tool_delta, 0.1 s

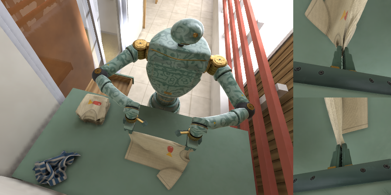R -50 894 374, -5 98 -20, -25 -20 -95, 3. L 271 858 270, -5 98 -19, 26 19 95, 5. Base. Camera 1811, 4 82 57, 100 -5 0

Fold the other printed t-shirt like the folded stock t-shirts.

R499485515494500500498 L500516515506500500498 B500500500
